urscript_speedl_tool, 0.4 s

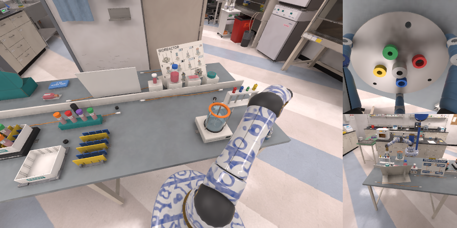R 538 674 501, -1 100 -1, -20 0 98, 142, tips 0 -85 144, 73 42 144, -73 42 144. Base. Head -12 48. Camera 690, 0 74 67, 100 0 0

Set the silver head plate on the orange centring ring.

speedl(in_tool([0.005, 0.001, -0.091, 0.00, 0.00, 0.00]), a=5)
rq_move(7)
set_thumb([0.000, 0.000, 0.000])
set_index([0.000, 0.000, 0.000])
set_middle([0.000, 0.000, 0.000])
set_base([0.000, 0.000, 0.000])
set_head([0.00, 0.00])
